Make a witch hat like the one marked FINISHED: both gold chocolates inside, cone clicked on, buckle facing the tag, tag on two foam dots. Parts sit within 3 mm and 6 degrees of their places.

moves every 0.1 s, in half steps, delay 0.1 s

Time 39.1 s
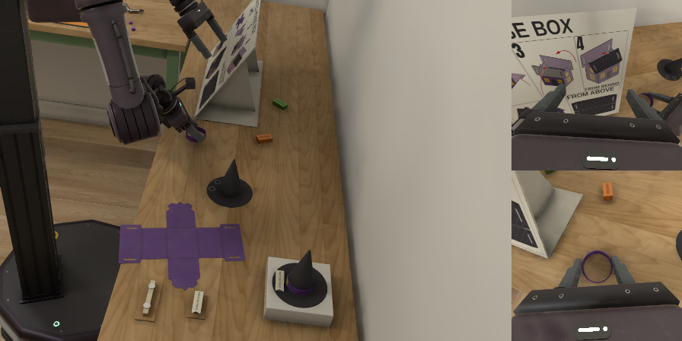C539 R493731573561575525538500408054e464661480 L500691621567571477467500405110e403609686

R514416460500478500500
R519414454500474500497
R523416449500472500500
R524424445501468498497
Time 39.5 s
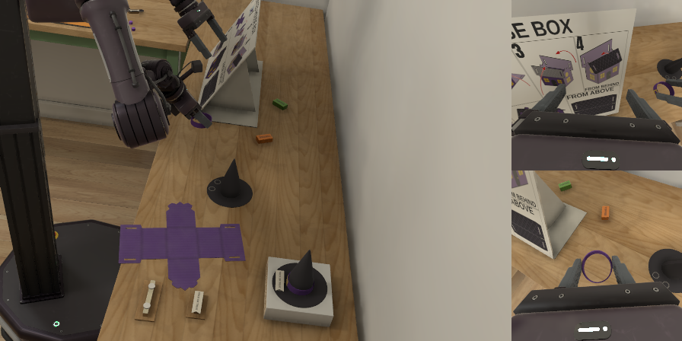C539 R497713565556576535553500415053e469648463 L500691621567571477467500406110e403609686

R523434442503466500500
R522450441502464501500
R521466438499464502497
R521480438499464502500
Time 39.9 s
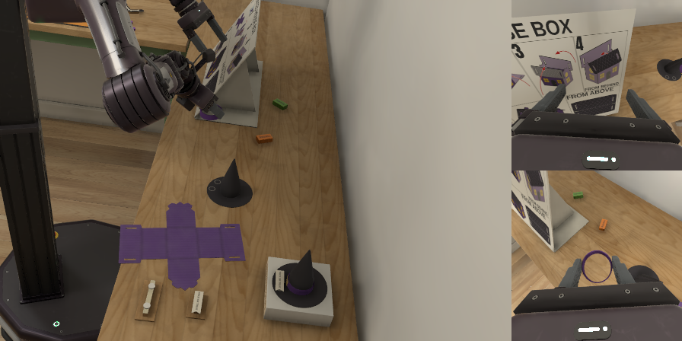C539 R502699553546575548573500431053e470622443 L500690621567571477467500406110e403609686

R523492439500464500500
R523500439500464500500
R523506439500464500500
R525512440500464500500
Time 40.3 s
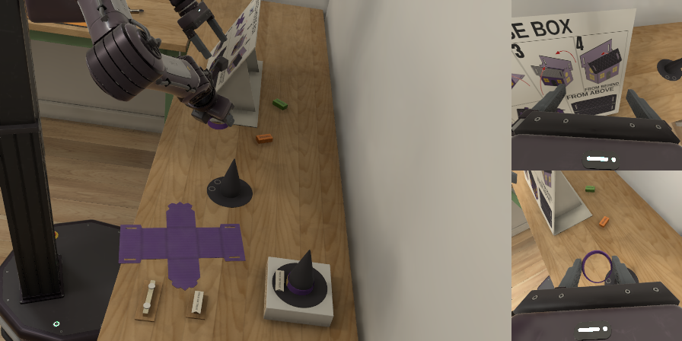C539 R507696541533575557587500451053e467604437 L500691621567571477467500405110e403609686

R523518439500464500500
R525520440500464500497
R523526439500464500500
R519528444500468500500
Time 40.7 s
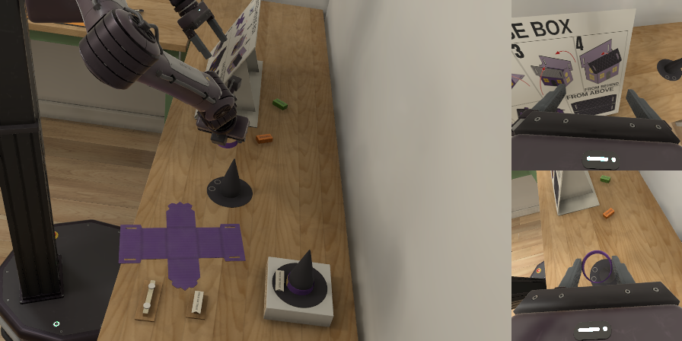C539 R513700526514576564598500480053e466600436 L500690621567571477467500405110e403609686

R517528452500472500500
R514524463500476500500
R508518473500484500500
R504510485500490500500
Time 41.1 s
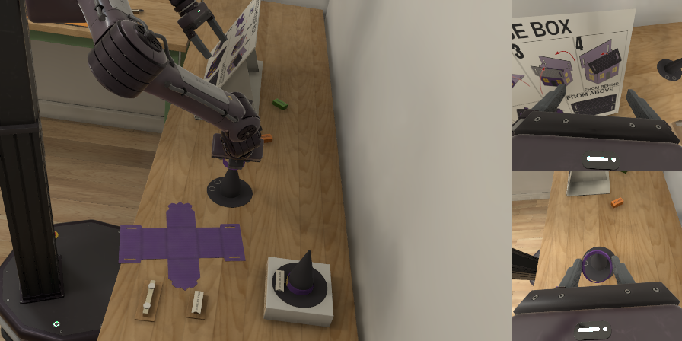C539 R518706514499575566600500502053e468604437 L500690621567571477467500405110e403609686

R499504494
hold
hold
hold
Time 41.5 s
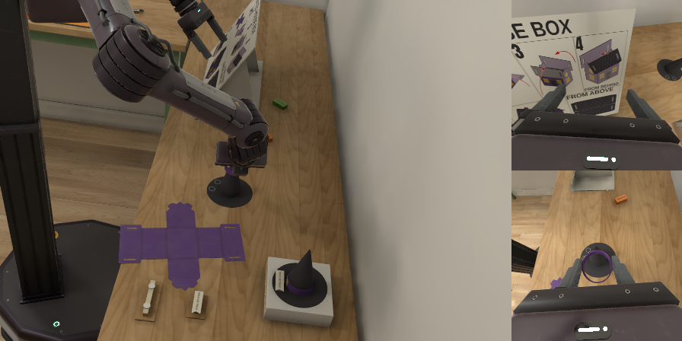C539 R519708512496575566600500506053e469606438 L500690621567571477467500405110e403609686

L497500500
R496498502
R498498503
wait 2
R498498503
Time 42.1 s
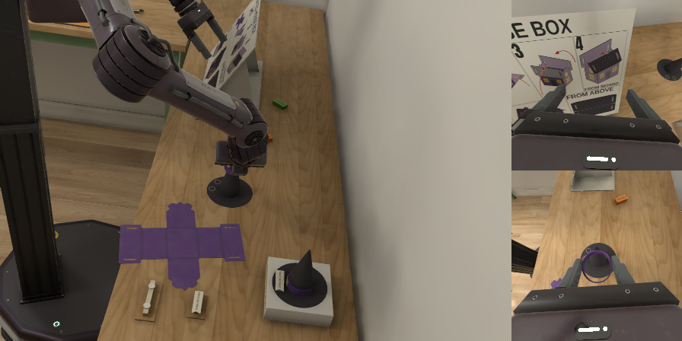C539 R518708513496575566600500506053e469606438 L500691621567571477467500405110e403609686

R495500516
R495502532
R495508545
R495518547498500499500
